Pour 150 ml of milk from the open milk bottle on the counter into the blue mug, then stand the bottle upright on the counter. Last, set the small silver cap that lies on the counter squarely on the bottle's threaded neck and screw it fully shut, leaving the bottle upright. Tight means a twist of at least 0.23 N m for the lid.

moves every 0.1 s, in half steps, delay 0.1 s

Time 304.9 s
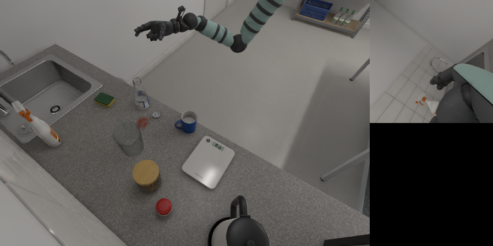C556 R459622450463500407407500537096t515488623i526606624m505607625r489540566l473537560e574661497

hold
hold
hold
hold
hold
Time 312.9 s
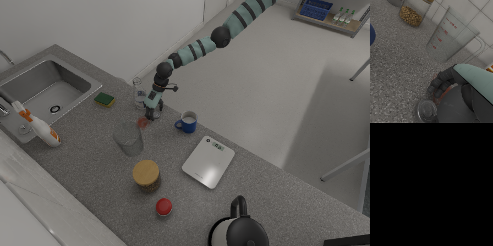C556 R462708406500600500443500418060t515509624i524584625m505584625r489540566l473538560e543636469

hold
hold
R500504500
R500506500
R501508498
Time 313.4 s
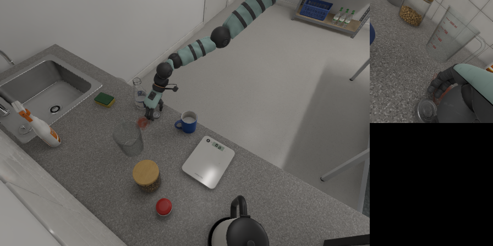C556 R462709407500600500443500418060t515509624i524584625m505584625r489540566l473538560e543635469

R500508500
R500508500
R500508500
R500508500
R502510501t500501500
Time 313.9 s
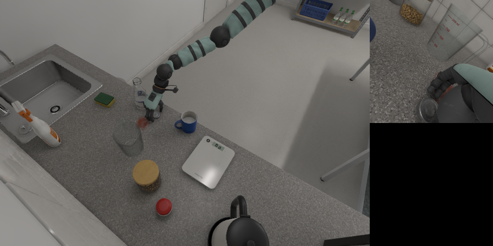C556 R462710406500600500443500418061t515508624i524584625m505583625r489540566l473538560e542634469

R502500501m500502500
Ri500501500
hold
hold
hold
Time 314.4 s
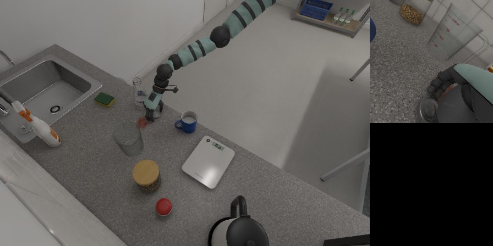C556 R462710406500600500443500418061t515509624i524584625m505585625r489540566l473538560e542635469

hold
R501500503t500504500i500497500m500497500
R501500503502500501500t500506500i500495500m500495500
Ri500495500
Rt500504500i500495500m500495500
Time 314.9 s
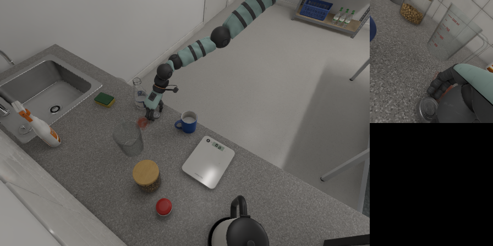C556 R462710407500600500443500418052t515514624i523580625m505581625r489540566l473538560e543635469

Rt500504500i500495500m500496500
Rt500504500i500495500m500496500
Rt500504500i500495500m500496500
Rt500504500i500495500m500496500
Rt500504500i500495500m500496500
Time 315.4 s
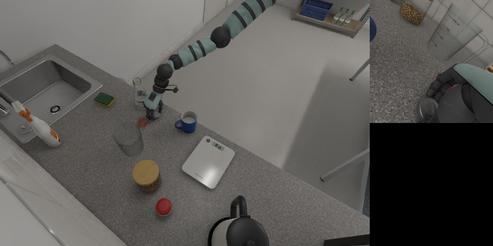C556 R462710407500600500443500418040t515519624i523573625m505574625r489540566l473538560e543635469

Rt500499500i500495500m500501500
Rt500503500i500498500m500499500l500500499
Rt500510498i500497499m500497499r500500498l500500498
Rt501516497i500494498m500494498r500500497l500500497
Rm500494498r500500497
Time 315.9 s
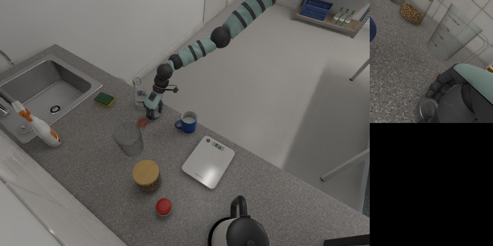C556 R462710407500600500443500418037t515521624i523572625m505574625r489540564l473538558e543635469

Ri499492499m500492499r500500497l500500498
Rm500493499r500500497l500500498
Rr500500497l500500498
Rm500493498r500500497l500500498
R500500500
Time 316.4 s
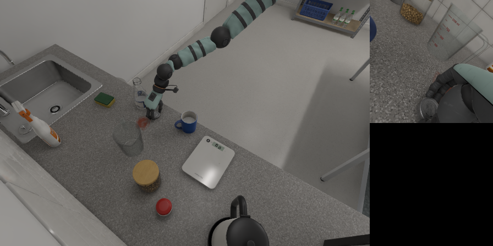C556 R462710407500600500443500418037t515520624i523571626m505573625r489540559l473538555e543635469

R500492500r500501497l500501498
R500480500
R499462502
R499444502r500501499l500501498
R496424502500498500500
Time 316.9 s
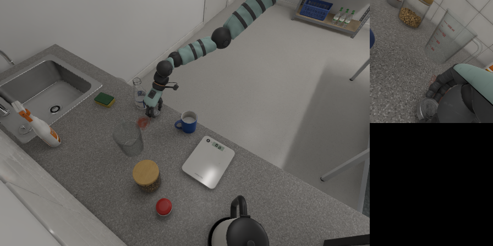C556 R462702407499600500443500418037t515520624i523571626m505573625r488541556l473539552e544637470

R496410502
R493402505500496500500
R492402507500494500500
R492400507498494499500
R491400508499494497500
